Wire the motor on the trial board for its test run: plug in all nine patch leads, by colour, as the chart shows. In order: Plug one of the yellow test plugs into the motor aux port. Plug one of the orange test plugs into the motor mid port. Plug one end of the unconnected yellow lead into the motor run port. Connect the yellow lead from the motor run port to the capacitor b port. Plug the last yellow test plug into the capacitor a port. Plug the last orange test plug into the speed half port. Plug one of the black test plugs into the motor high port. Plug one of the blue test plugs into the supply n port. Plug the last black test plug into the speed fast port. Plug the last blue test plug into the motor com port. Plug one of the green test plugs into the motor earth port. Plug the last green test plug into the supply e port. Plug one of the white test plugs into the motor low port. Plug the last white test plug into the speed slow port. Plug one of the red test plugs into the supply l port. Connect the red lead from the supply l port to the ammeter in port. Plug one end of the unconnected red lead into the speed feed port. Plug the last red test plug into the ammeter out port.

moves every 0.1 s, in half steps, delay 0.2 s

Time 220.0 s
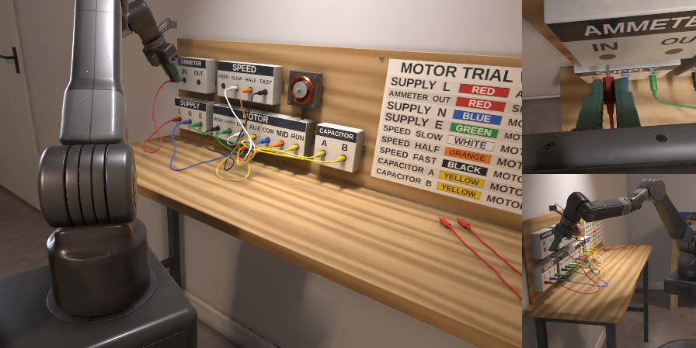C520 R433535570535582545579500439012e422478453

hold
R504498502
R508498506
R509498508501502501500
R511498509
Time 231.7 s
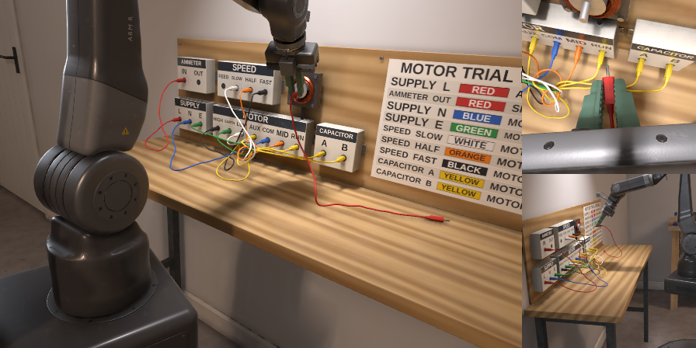C520 R523529483522582553593499463011e451445390

R426494577500510500500
R428494578501510501500
R429494577501512501500
R429492577501512501500
R428492575503510500500
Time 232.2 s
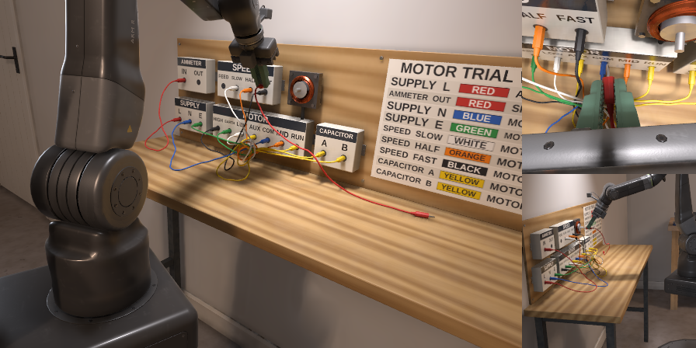C520 R503528505527582550589499454011e449446397

R428492575503508500500
R429492577500510500500
R429494577500510500500
R428496575501510501500
R434506570501510501500
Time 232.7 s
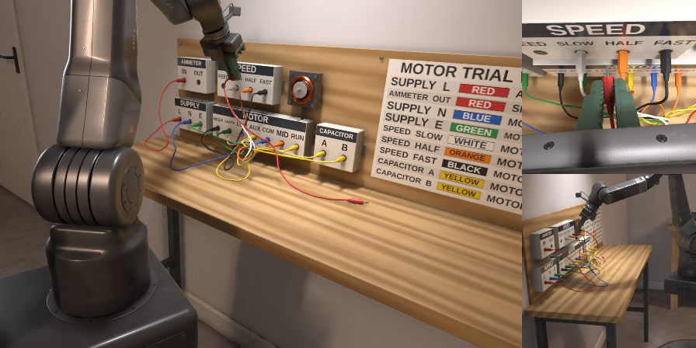C520 R483526527532582547583499445011e445450412

R444520561500508500500
R467538538
R489546515
R501530501503500500500
hold
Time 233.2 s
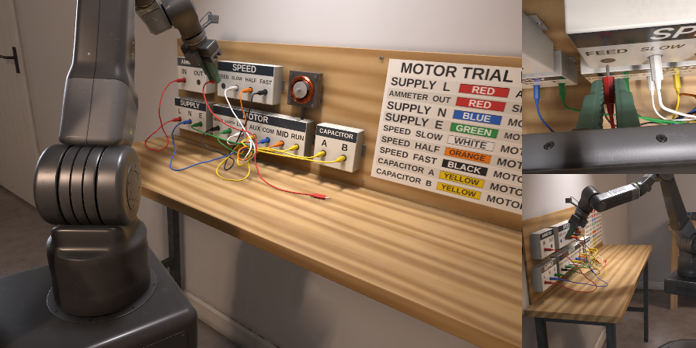C520 R468532543535582545579499439011e439457428

R499498496
hold
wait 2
R502498496
R503498495
hold
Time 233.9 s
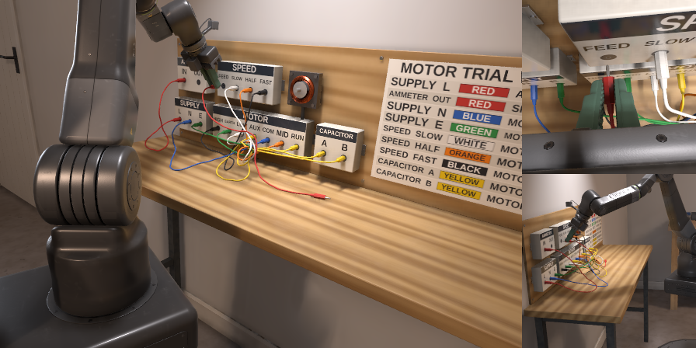C520 R469535543535582545579500439011e439458429

hold
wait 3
R503498503499502501500
R507498507
R509500510499502501500
R511500509
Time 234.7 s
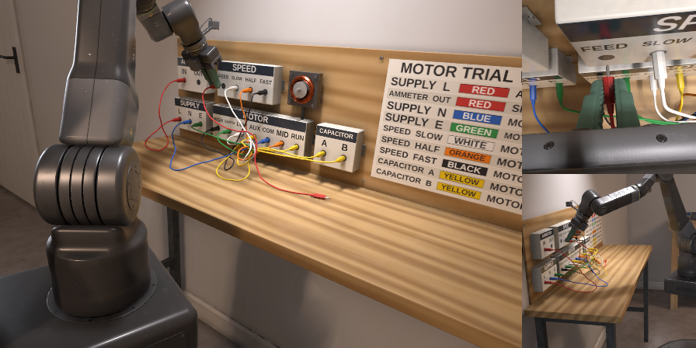C520 R469535543535582545579500439011e439458430

R512498513
R515498516
R516498518
R516498518
R508498509
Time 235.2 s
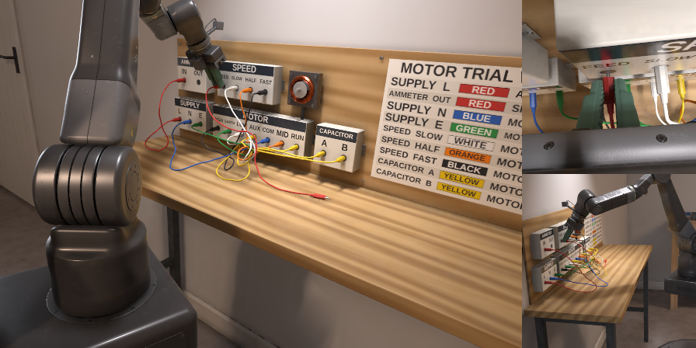C520 R471535546535583543578499438011e440460433

R500498497
R499498496
R499498496
hold
hold
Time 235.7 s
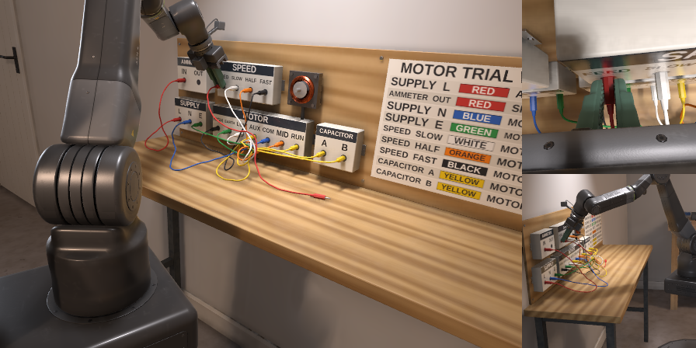C520 R472535547535583544579500438011e440460434

hold
R499498496
R497498494
hold
hold
R497498494500500500516
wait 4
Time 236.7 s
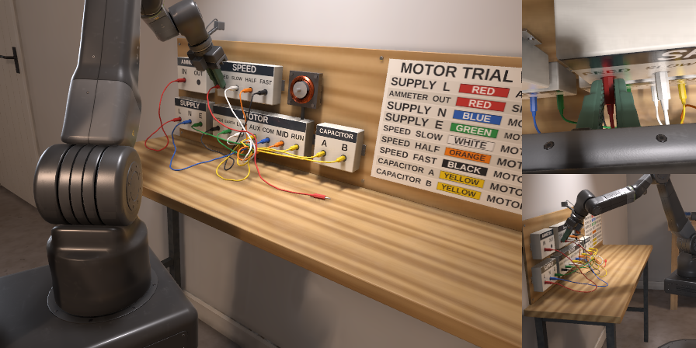C520 R472535547535582545579500438011e440460433

hold
hold
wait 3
R501498499
hold
hold
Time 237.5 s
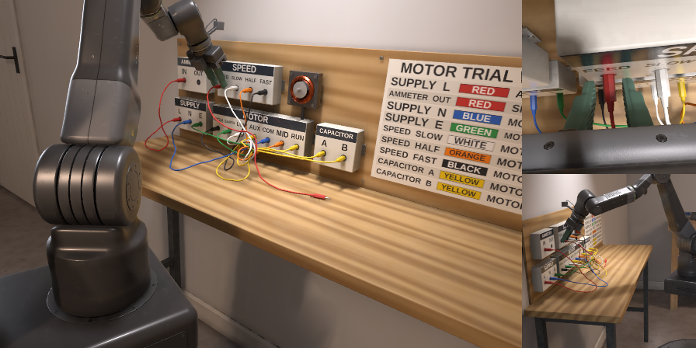C520 R472535546535583544578500438027e440460433

hold
R494474481500500500497
R492454461500504500500
R519460437501512501500
R554482422500522500500
R574494415500526500500
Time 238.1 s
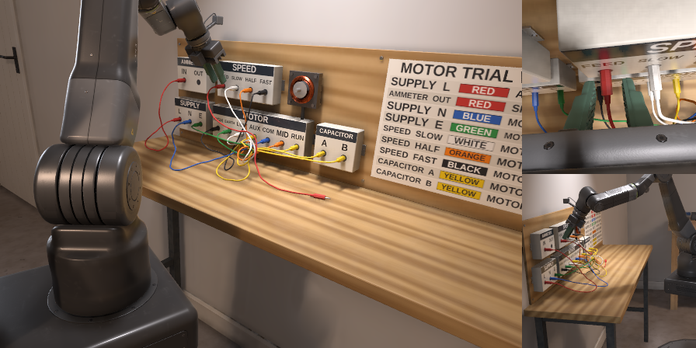C520 R471530543536582544578500437027e440457429

R577500415500528500500
R577502415500528500500
R577502415500528500500
R577502415499528499500
R577502415499528499500
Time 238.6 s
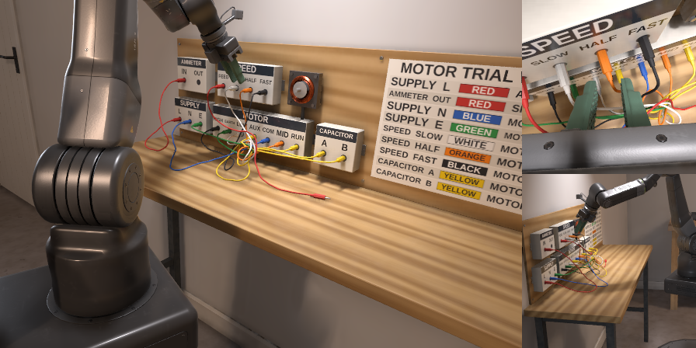C520 R489528521544582535561501421024e444451415

R577502415500526500500
R577500412500526500500
R577500412500528500500
R577502415499528499500
R575504416499528499500
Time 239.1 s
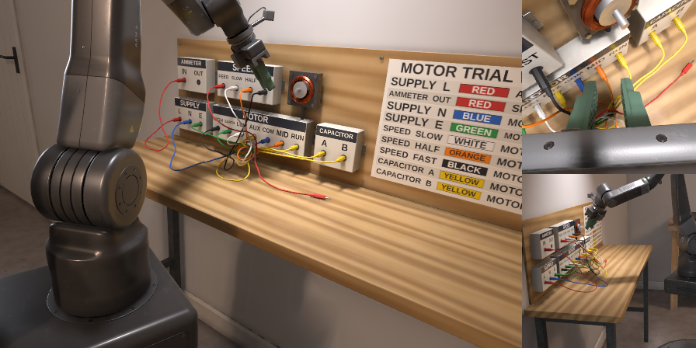C520 R511529497552582523539501408024e449448405

R573510416500530500500
R568530420500532500500
R561554430499534499500
R544578450499534499500
R526596466499532499500
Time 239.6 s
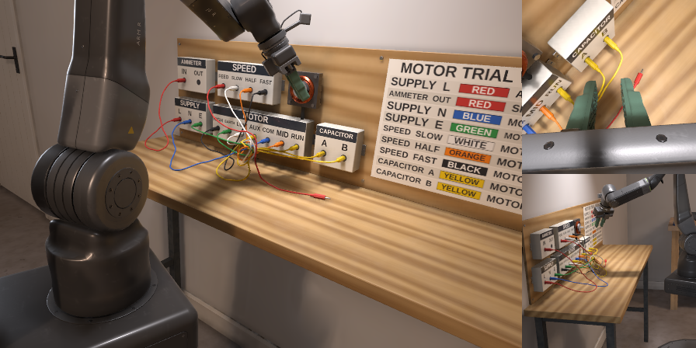C520 R531532475556583507512501401024e453447400

R513606478499528499500
R506608486500526500500
R505606488501526499500
R505604488501526499500
R503588489500522500500
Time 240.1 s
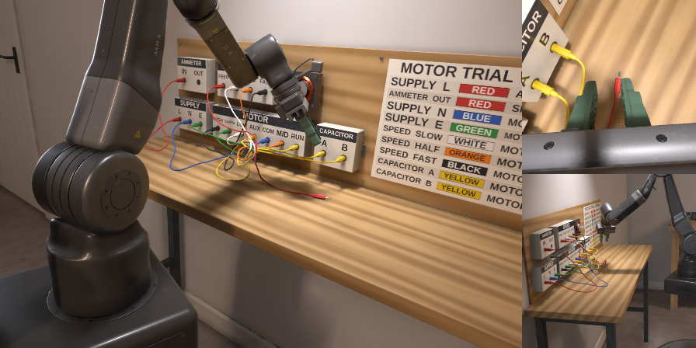C520 R539559466556582490483500402024e463453415

R502568493500518500500
R500536494
hold
hold
R499498499
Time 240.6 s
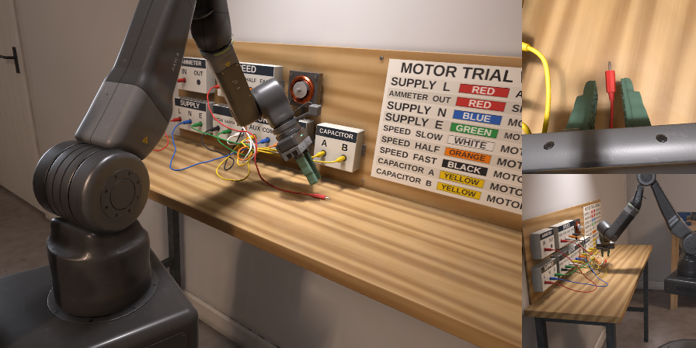C520 R540580464554582480465500406024e471462430

hold
hold
R499498499
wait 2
R506520495500502500500
R513540494500504500500
R516542494
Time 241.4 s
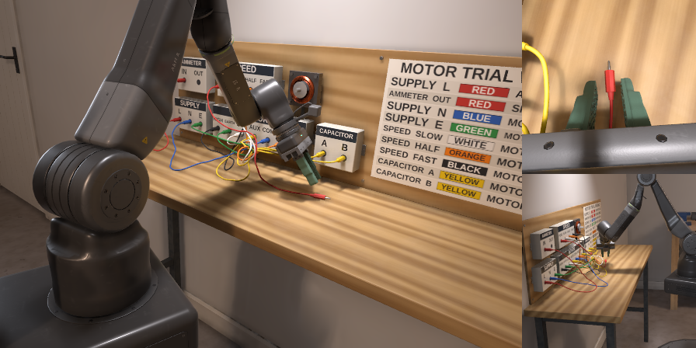C520 R540580464554582480465500406024e471462430

R513534494
R507518493
R500504497
hold
R499498499500500500476
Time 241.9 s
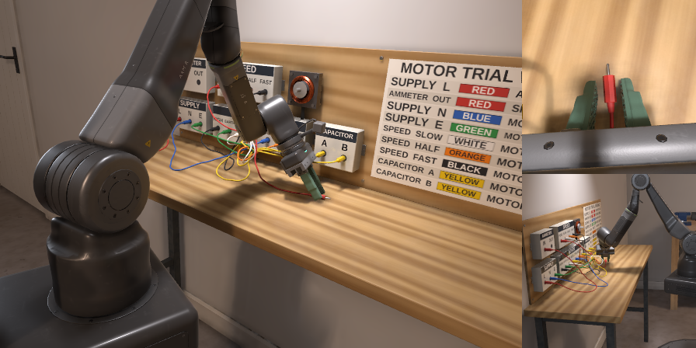C520 R543589462553582479463500407024e477468435

hold
hold
hold
hold
hold
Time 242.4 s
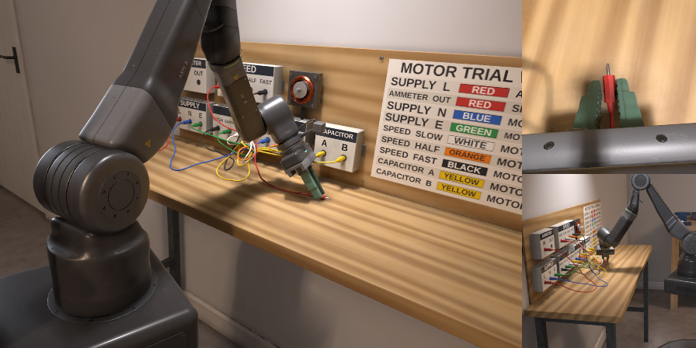C520 R543589462553582479464500407012e477468435

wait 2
R500470497
R500438497
R499420499
R497414500500498500500
R497404503500492500500
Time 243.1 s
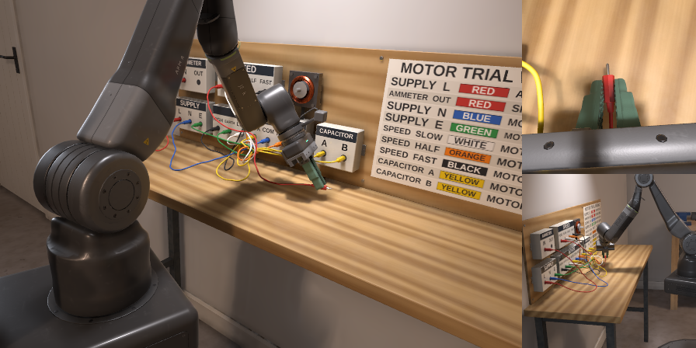C520 R543581462553582479464500407012e474464431

R494398505500484500500
R493394507500480500500
R492392509500478500500
R486394515500476500500
R477400523499474499500
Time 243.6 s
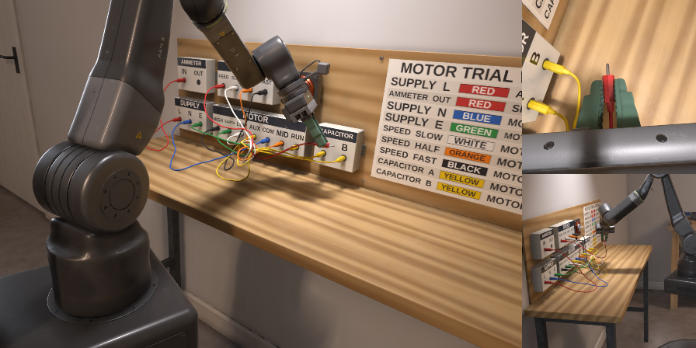C520 R542553464555582487476500403012e464453415

R462414539499472499500
R447432555500472500500
R434458567500472500500
R425480572500474500500
R422490575501476501500
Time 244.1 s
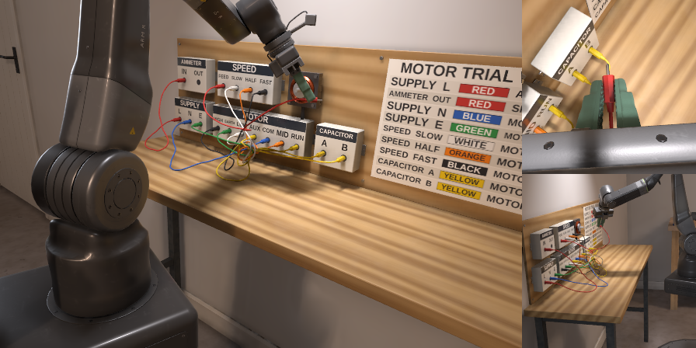C520 R532530475558582501502500400012e454448403

R422494578501476501500
R422496578501476501500
R422498575500476500500
R422496575500476500500
R422494575501476501500
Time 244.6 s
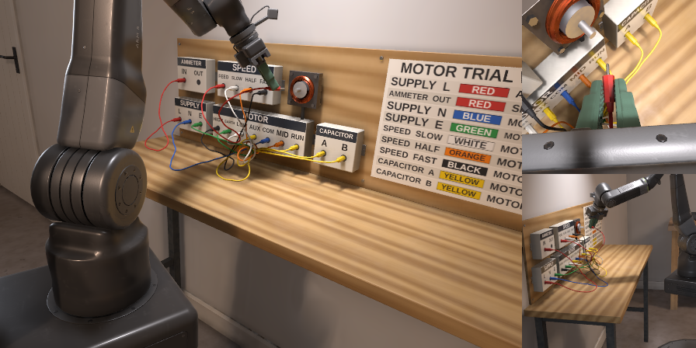C520 R510528497556582514525500403012e449448407

R422494575501476501500
R422496575501476501500
R422496575501476501500
R422494575500476500500
R422494575500476500500
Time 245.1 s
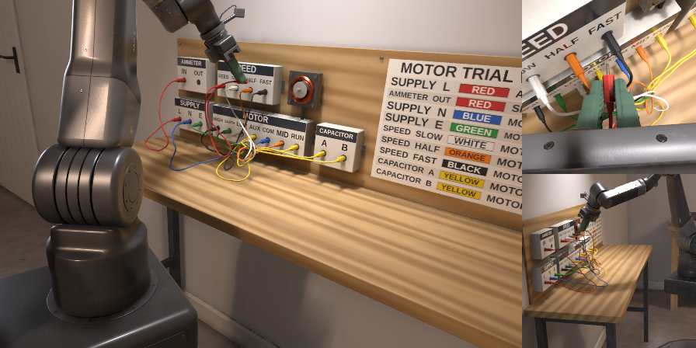C520 R488527518551582526546500411012e444451416

R422494575501476501500
R422494572501476501500
R421494573503476500500
R421494573503476500500
R422496572500478500500
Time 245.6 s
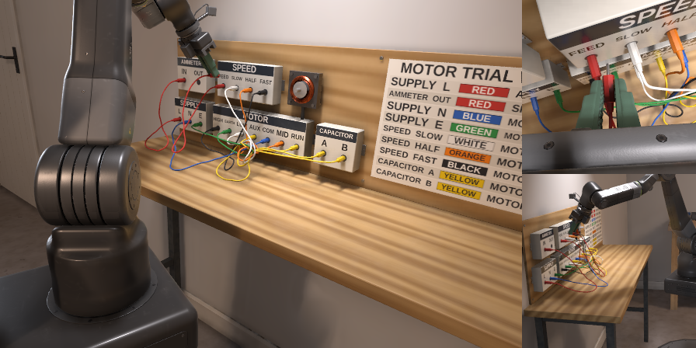C520 R466526540544582537565500424012e437457427

R428508567500478500500
R439524560501480501500
R464538538501488501500
R486546515
R499530501
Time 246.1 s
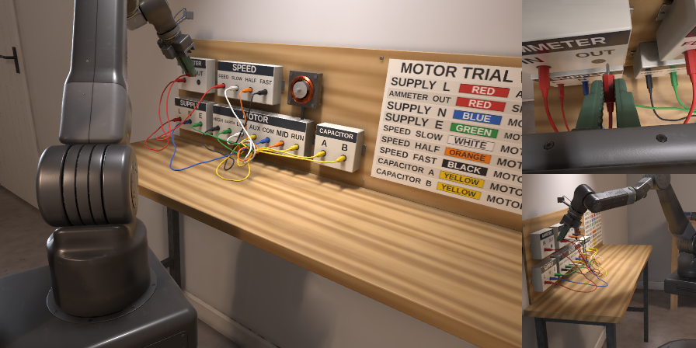C520 R447529558535582544578500438012e430466440

hold
hold
R500498497
hold
hold
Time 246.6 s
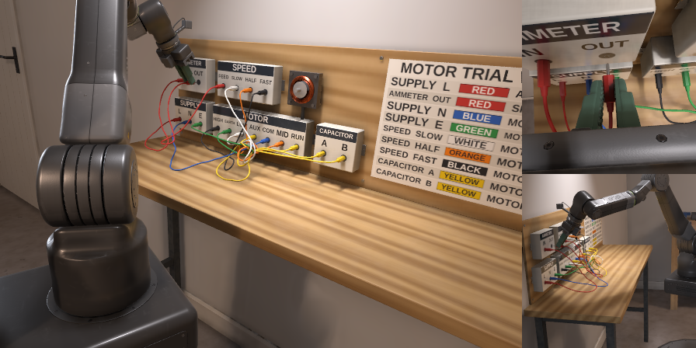C520 R446535559535582545579500439012e429468443

hold
R504498502501498499500
R508498506
R509500508
R511500509
R513498512
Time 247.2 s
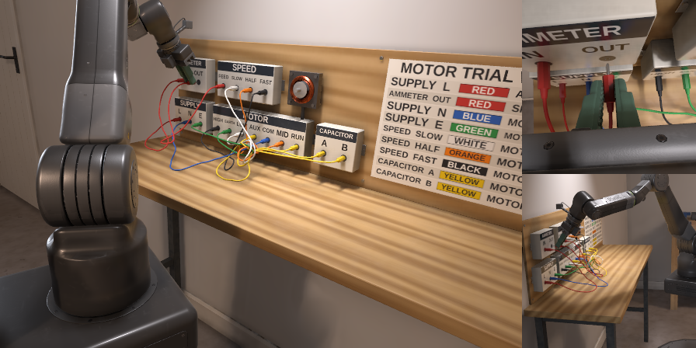C520 R447535560535582546579500439012e429468444

R515498516
R516498518
R515500516
R508500509
R499498496
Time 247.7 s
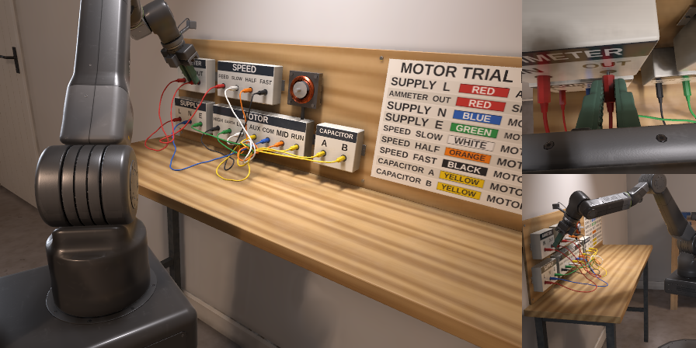C520 R449535563535583544579500439012e430471447

R497498494
hold
hold
R500498494500500500515
hold
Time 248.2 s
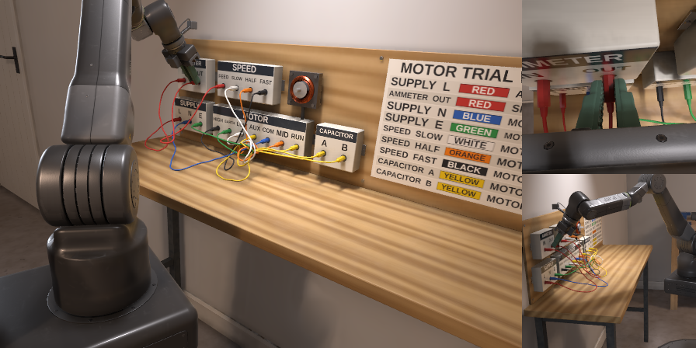C520 R450535564535582546580500439012e430470446

hold
hold
hold
hold
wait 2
R489476485
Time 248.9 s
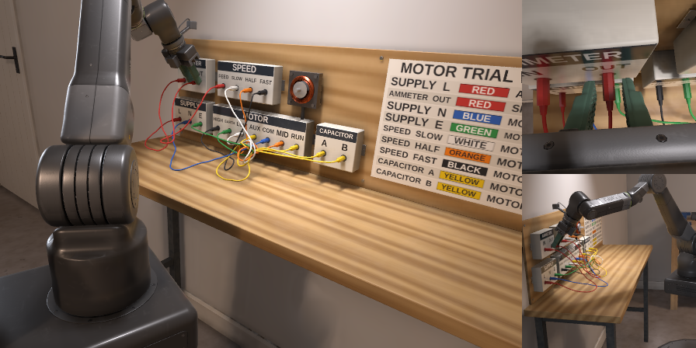C520 R450535563535582546580500439027e430470446

R478458469
R462462445
R449480431
R441492422
R438500419
R439504417
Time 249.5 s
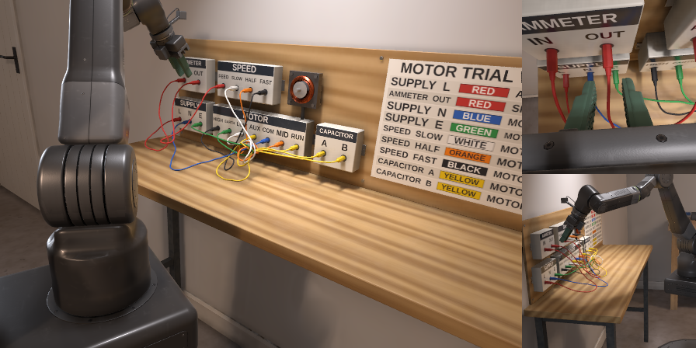C520 R442528553535582546580500439027e428463436

R441504419
R439504420
R441504422
R451502434
R464502451
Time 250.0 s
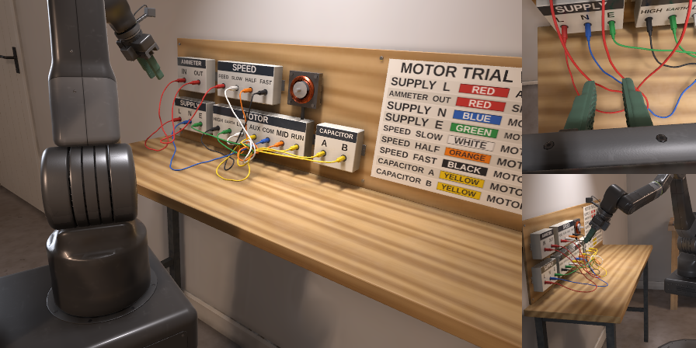C520 R424529531535581546580500439027e425454419

R482502473
hold
hold
hold
hold
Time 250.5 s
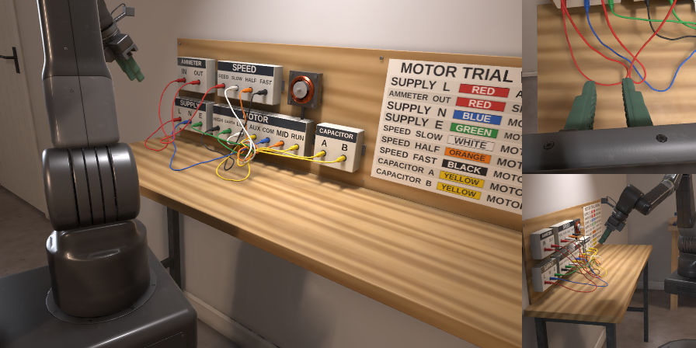C520 R416530520535582546580500439027e424451412

hold
R503500497
hold
hold
hold
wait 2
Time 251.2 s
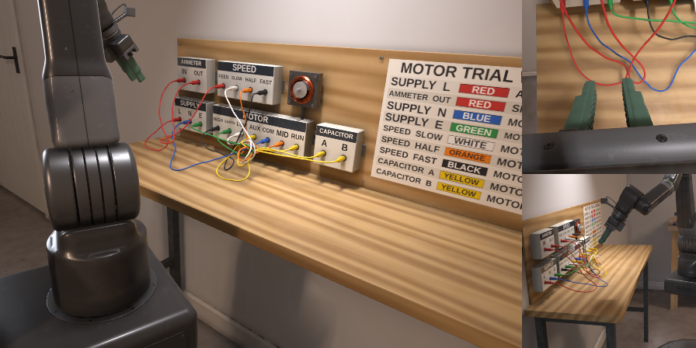C520 R416530520535582546580500439027e424451412

hold
hold
hold
hold
hold
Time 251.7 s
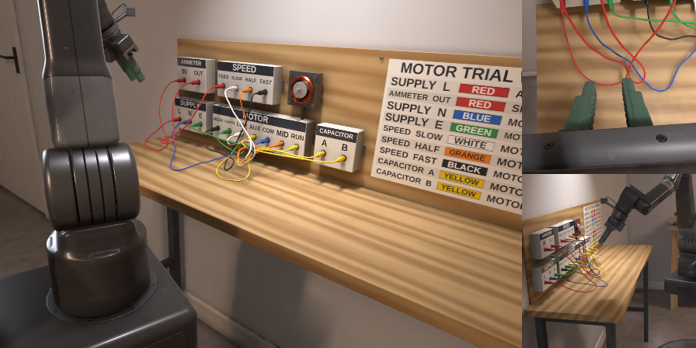C520 R416530520535582546580500439027e424451412

done
